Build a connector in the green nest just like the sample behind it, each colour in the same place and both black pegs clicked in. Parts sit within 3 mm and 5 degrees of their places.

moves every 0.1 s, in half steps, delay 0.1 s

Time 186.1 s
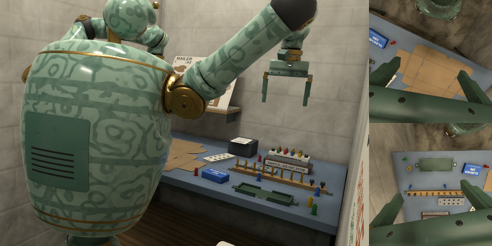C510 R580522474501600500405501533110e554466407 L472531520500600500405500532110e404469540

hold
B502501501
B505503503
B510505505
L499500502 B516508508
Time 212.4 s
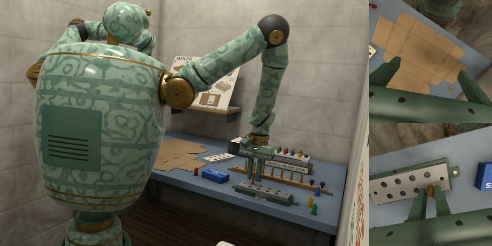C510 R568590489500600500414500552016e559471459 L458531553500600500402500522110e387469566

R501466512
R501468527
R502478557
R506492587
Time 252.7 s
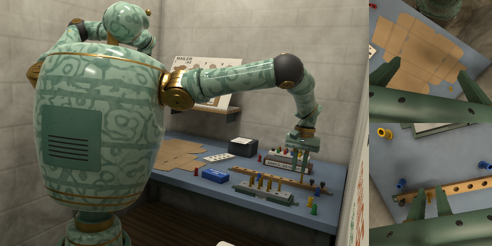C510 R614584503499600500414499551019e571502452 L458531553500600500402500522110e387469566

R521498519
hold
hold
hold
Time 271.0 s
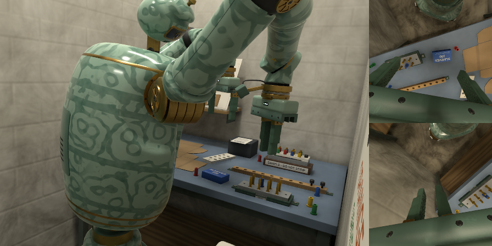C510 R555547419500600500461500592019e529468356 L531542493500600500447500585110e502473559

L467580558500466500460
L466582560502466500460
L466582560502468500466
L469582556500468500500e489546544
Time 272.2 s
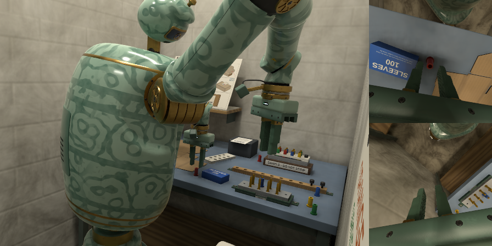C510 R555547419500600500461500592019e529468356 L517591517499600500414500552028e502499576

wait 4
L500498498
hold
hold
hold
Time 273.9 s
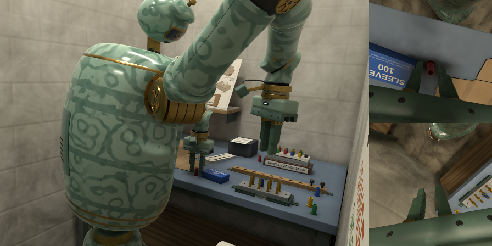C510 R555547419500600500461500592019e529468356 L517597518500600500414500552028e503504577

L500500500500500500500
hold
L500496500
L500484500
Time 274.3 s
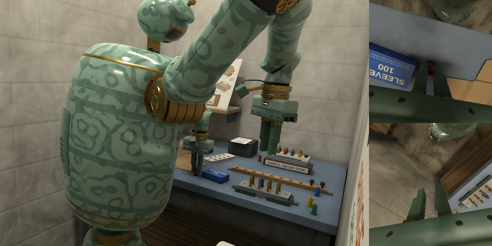C510 R555547419500600500461500592019e529468356 L517597518500600500414500551013e503504577

L500468500
L500454500
L500442500
L505428497
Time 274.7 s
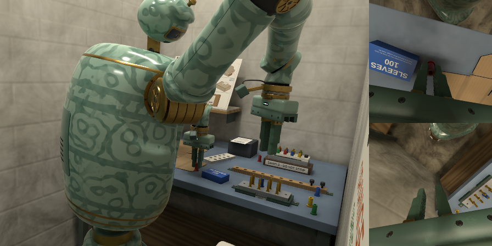C510 R555547419500600500461500592019e529468356 L518590518500600500414500551013e500496577

L515422488
L542446473
L571476457
L584494449
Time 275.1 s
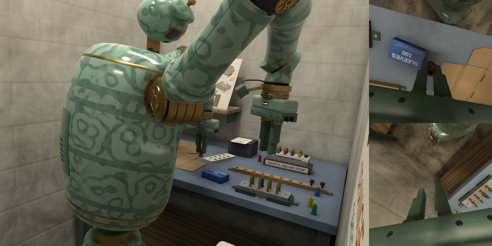C510 R554547419500600499461501592019e529468356 L524576514500600500414500551013e502487570

L586498449
L586500449
L586500449
L586500449
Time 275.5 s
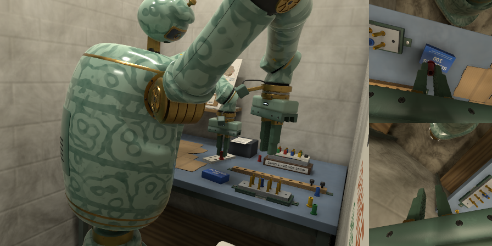C510 R555547419500600499461501592019e529468356 L546576501499600500414499551013e514490557

L586502451
L583500452
L575504456
L550518471500500498500
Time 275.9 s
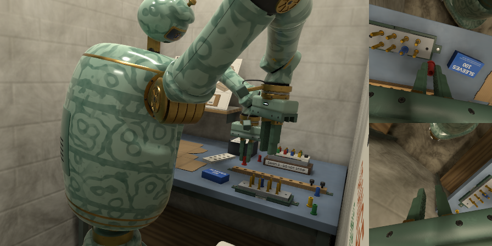C510 R555547419500600499461501592019e529468356 L562576492499600500414499551013e523496543

L525528485
L509520496
hold
hold
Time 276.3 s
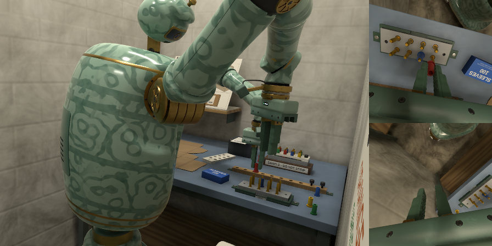C510 R555547419500600499461500592019e529468356 L568580489500600500414500551013e525500540

hold
L497500503
L495502503
L493504504
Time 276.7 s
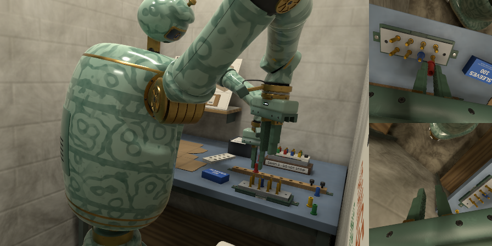C510 R555547419500600500461500592019e529468356 L567580489500600500414500551013e525500541

L493506504
L495508503
L498508500
L498508500
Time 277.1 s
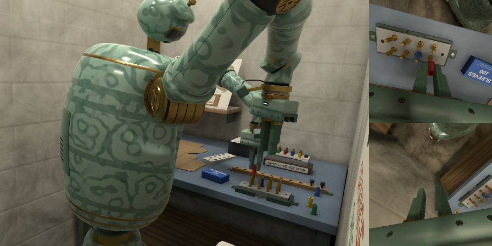C510 R555547419500600500461500592019e529468356 L566582490500600500414500551013e524501541

L498508500
L500506500
hold
hold
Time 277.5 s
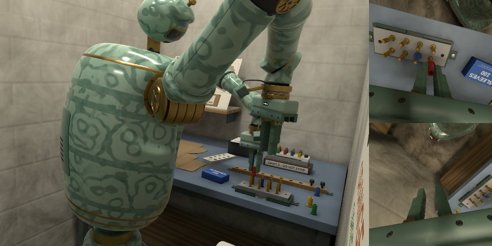C510 R555547419500600500461500592019e529468356 L566584490500600500414500551013e525501541

hold
L498514500
L498530500
L500536498
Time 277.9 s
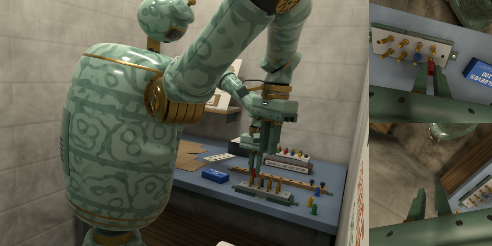C510 R555547419500600500461500592019e529468356 L566587490500600500414500551013e525504541

L500530498500500500510
L498518500500500500507
hold
hold
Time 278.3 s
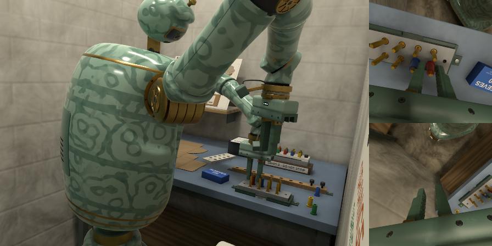C510 R555547419500600500461500592019e529468356 L566591490500600500414500551020e526507541

L500496500
L500484500
L498468500500502500500
L496452507500504500500
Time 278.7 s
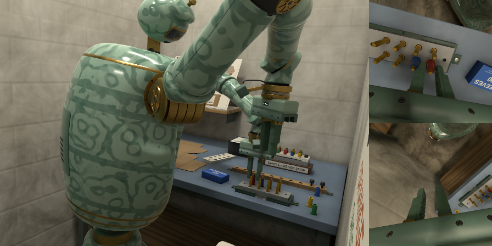C510 R555547419500600500461500592019e529468356 L566588490500600500414500552020e525504541

L491446521500506500500
L478462551500508500500
L466486583500510500500
L459498599500510500500
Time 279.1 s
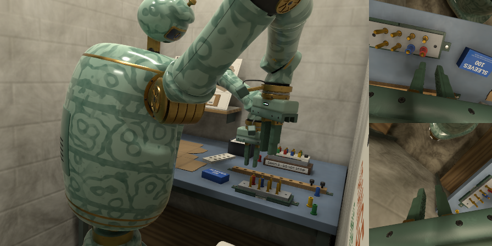C510 R555547419500600500461500592019e529468355 L562580500501600500418501557020e520498552

L456500602500510502500
L451500599500510502500
L449500598502510501500
L444502597502510501500
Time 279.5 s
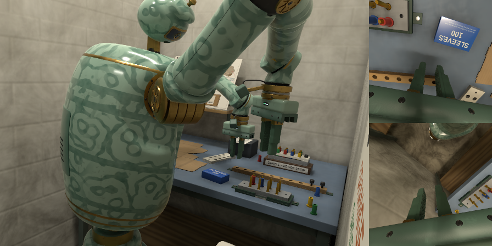C510 R555547419500600500461500592019e529468355 L551580522501600500422501563020e507498571

L440500596500510502500
L438500595500510502500
L435500593502510501500
L435502591502510501500
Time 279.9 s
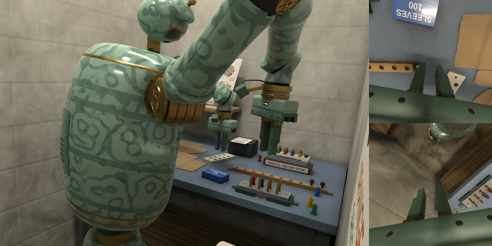C510 R555547419500600500461500592019e529468355 L538580542501600500428501569020e487500586

L432502590500510502500
L432500590500510502500
L430500588501510504500
L427500585503512503500
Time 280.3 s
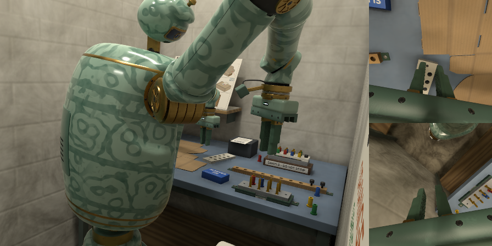C510 R555547419500600500461500592019e529468355 L524580561501600499433501574020e464504595

L424502582500510502500
L420500581500510502500
L417500579501510504500
L417500577501510504500
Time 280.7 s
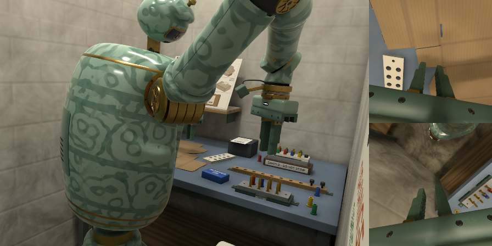C510 R555547419500600500461500592019e529468355 L505580580501600499440501580020e438513596

L414500576502510501500
L411500570502510501500
L410500569501510504500
L410502567501510504500
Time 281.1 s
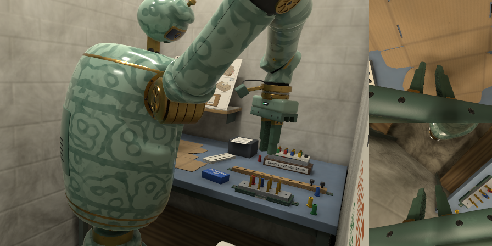C510 R555547419500600500461500592019e529468355 L489580594501600499446501584020e417524589

L407502565500510502500
L407500563500510502500
L404500562500510502509
L404500560500510502500e459524461
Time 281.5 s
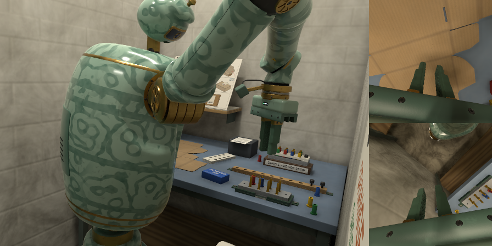C510 R555547419500600500461500592019e529468355 L470580608501600500453501588021e403531580

L403500558501510504500e466526463
L402500552501510504500e470526464
L399500549500510502500e475524467
L398498547500510502500e480524470
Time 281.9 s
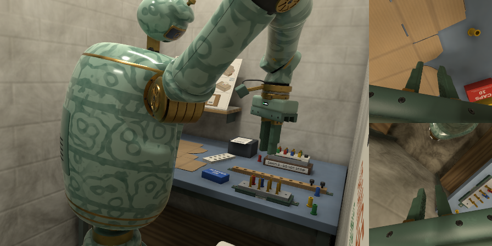C510 R555547419500600500461500592019e529468356 L449580620501600500460501592029e396537572

L397500543500510502500e485522475
L406514537500510502500e491522480
L419530531500508502500e498528484
L451542519e505534488
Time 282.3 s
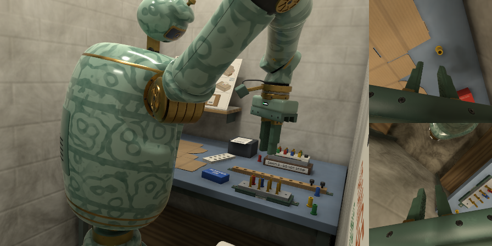C510 R555547419500600500461500592019e529468356 L429583628501600500467501594029e394543567

L481550507e508534490
L496534501500500502500e507522496
hold
hold
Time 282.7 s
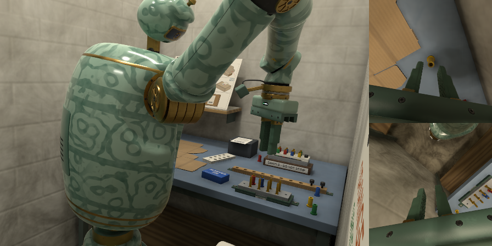C510 R555547419500600500461500592019e529468356 L427590629500600500468500595029e396547566

hold
L498514500
L498530500
L500536502500500502500
L500532502e510520498
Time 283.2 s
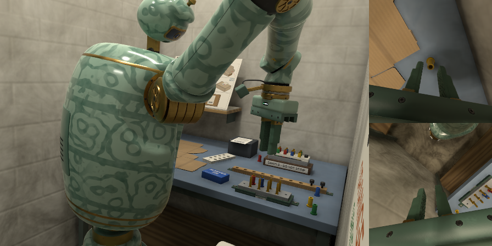C510 R555547419500600500461500592019e529468356 L427595629500600500467500595029e396550565

L500518500e507516496
L500506498
hold
L500498500500500500472
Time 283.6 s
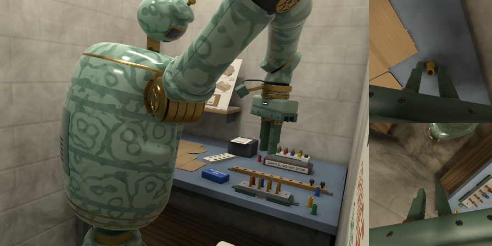C510 R555547419500600500461500592019e529468356 L427598629500600500467500595029e397552565

hold
hold
hold
L500496500
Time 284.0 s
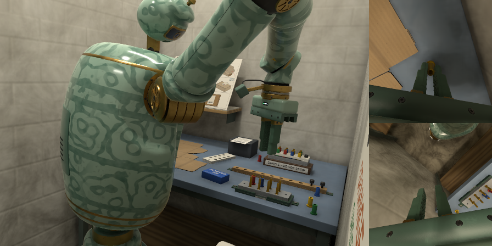C510 R555547419500600500461500592019e529468356 L427598629500600500467500595013e397552565

L500484500
L500466500
L502448500500498500500e492474508
L502436500500494500500
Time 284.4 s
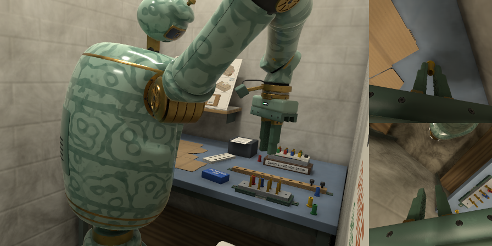C510 R555547419500600500461500592019e529468356 L427591629499600500467499594013e396548566

L511424495500492498500
L528422489500492498500e489446515
L558448475500492500500e498460515
L583482462498492500500e507472519
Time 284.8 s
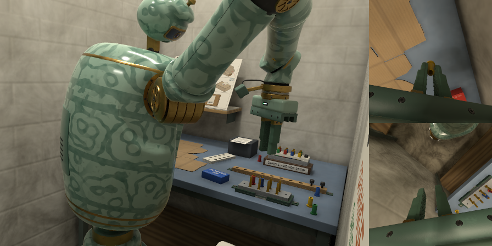C510 R555547419500600500461500592019e529468356 L436576625499600501460499592013e394538569

L594498457498490500500e512478522
L598500454500490498500e520478528
L597500450500492498500e522476529
L596500448500492498500e527476532
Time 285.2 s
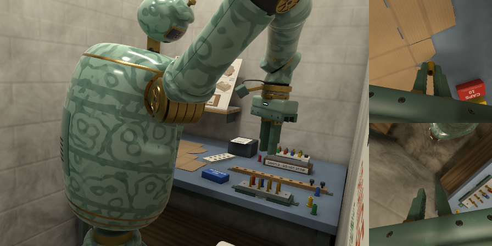C510 R555547419500600499461500592019e529468356 L455576616499600500455499589013e398532575

L593502445500490498500e536480536
L593502443500490498500e539476538
L592500441500490498500e547478539
L589500438500490498500
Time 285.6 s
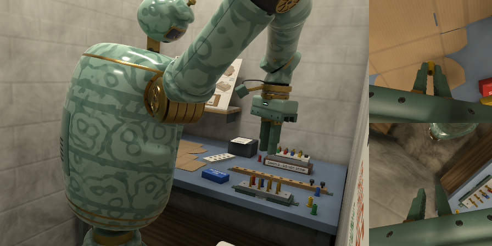C510 R555547419500600499461500592019e529468356 L475576604499600500448499586013e407527583

L589500436500492498500
L589500436500492498500
L589500436500490498500
L588500434500490498500
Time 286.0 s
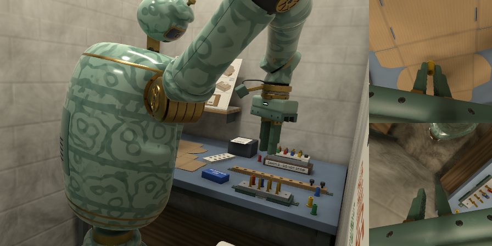C510 R555547419500600499461500592019e529468356 L496576588498600500441499581013e422520592

L586498432501490496500
L585498431501492496500
L583500429500492498500e605464516
L582500425500490498500e607464507
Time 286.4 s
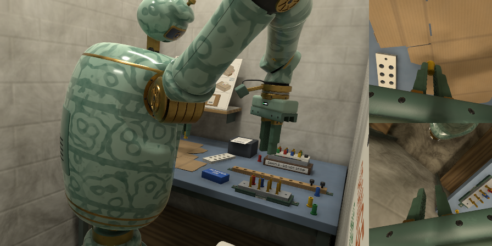C510 R555547419500600499461501592019e529468356 L514576573499600500436499577013e445513597

L580498426500490498500
L577498422499490496500
L575498421499490496500
L574498419500492498500
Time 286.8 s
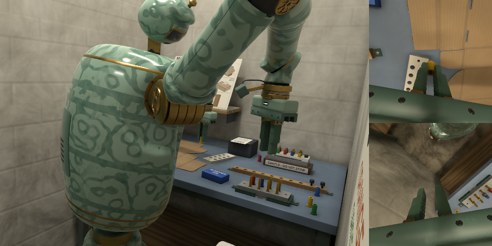C510 R555547419500600499461501592019e528469356 L528576558499600500431499572013e469507595

L574498417500492498500
L571498416499490496500
L569498414499490496500
L567498415500492498500
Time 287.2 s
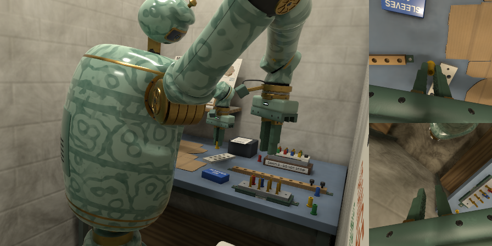C510 R555547419500600499461501592019e528469356 L543576540499600500426499567013e492503585

L567498415500492498500
L567498415500490498500
L564498413499490496500
L561498410499490496500
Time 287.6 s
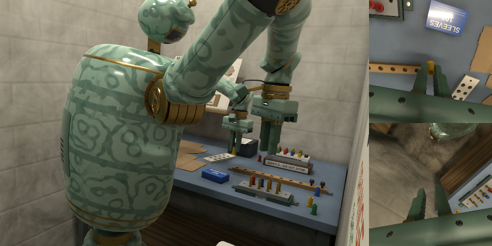C510 R555547419500600499461501592019e528469356 L557576521499600500422499562013e509502570

L559498408500490498500
L557498407500490498500
L554498406499492496500
L550498407501492496500
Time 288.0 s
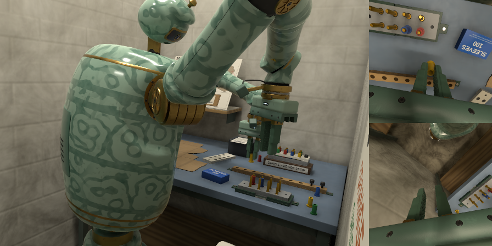C510 R555547419500600499461501592019e528469356 L570576500498600500417499556013e522503550

L549498409501490498500
L545500416500492498500
L531514443499494496500
L516526473
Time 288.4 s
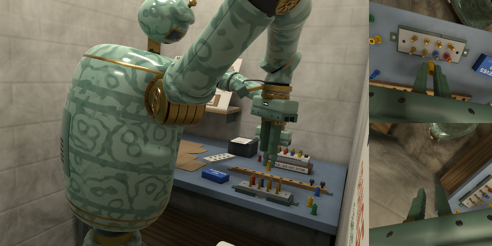C510 R555547419500600500461500592019e528469356 L579579483499600500414499551013e528507531

L507520494
hold
hold
hold
L500502502
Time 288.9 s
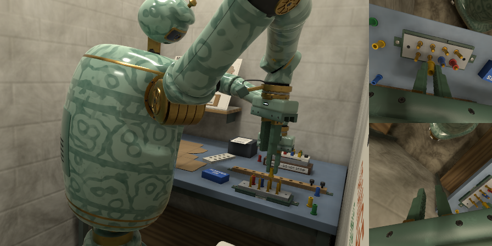C510 R555547419500600500461500592019e528469355 L579581482500600500414500551013e529509530

L502504500
L502506500
L500508500
L498508500
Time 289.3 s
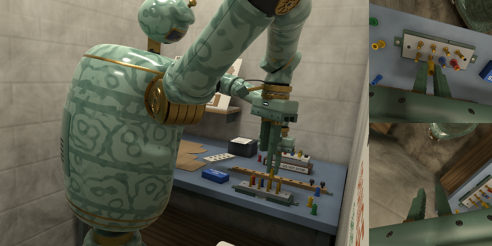C510 R555547419500600500461500592019e528469355 L580582482500600500414500551013e529510530

L498508500
L500506500
hold
hold
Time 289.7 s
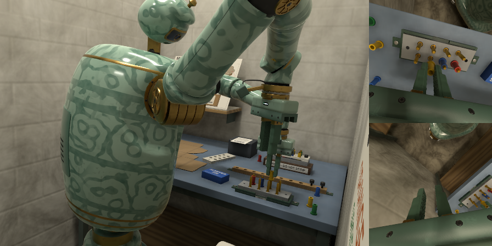C510 R555547419500600500461500592019e528469355 L580584482500600500414500551013e529511530

hold
L498514500
L498530500
L498534499
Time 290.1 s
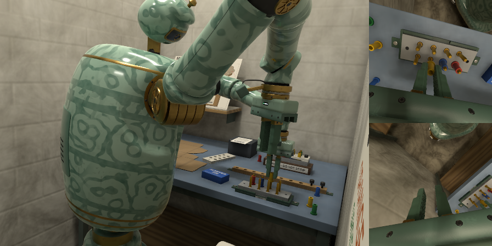C510 R555547419500600500461500592019e528469355 L579587482500600500414500551013e529513530

L500530500500500500510
L500518500500500500507
hold
hold
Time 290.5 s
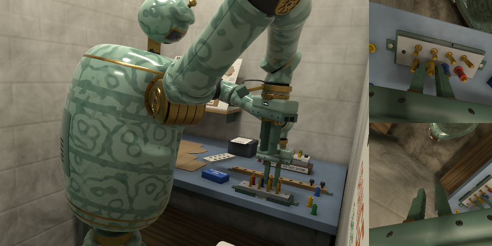C510 R555547419500600500461500592019e528469355 L580591482500600500414500551020e529516529

L498494499
L498472500
L500448500
L500438500
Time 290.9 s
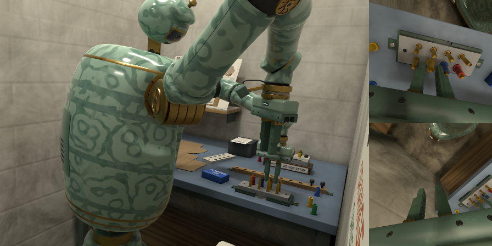C510 R555547419500600500461500592019e528469355 L580585482500600500414500551020e529512530

L500444500
L500466500
hold
hold
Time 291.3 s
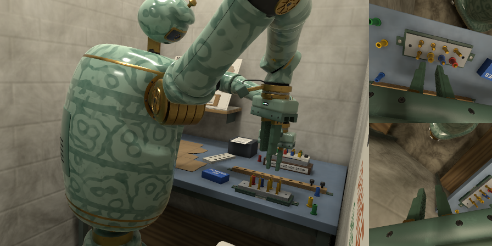C510 R555547419500600500461500592019e528469356 L580578482500600500414500551020e528508530

L498500500
hold
B503503497
B509507492
B514511487
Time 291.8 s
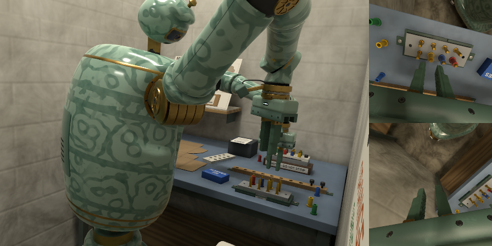C510 R555547419500600500462500592019e528469357 L581577482500600500415500552020e530508531

B518515483
B520518481
B521518480
B520517481
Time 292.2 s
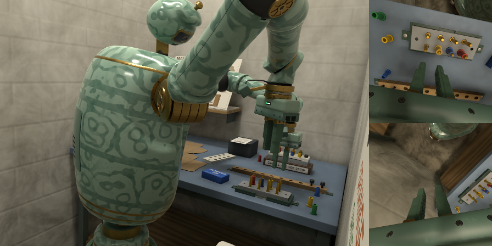C510 R558547424500600500467500594019e528469363 L587578486500600500418500557020e540508537

B517514484
B513510488
B508506493
hold
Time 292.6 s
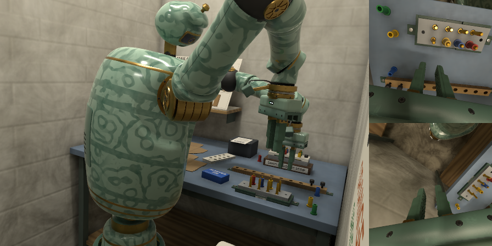C510 R561547427500600500471500596019e528469366 L592578487500600500420500560020e546508540

hold
hold
L500498525500488500509
L504498555500474500500
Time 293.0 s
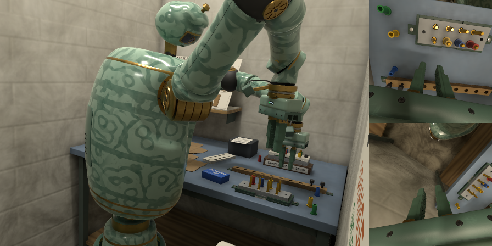C510 R561547426500600500471500596019e528469366 L592578489500600500418500557029e546508542

L504498580500462500500
L504498594500454500500
L506498602500452500500
L506498602500452500500
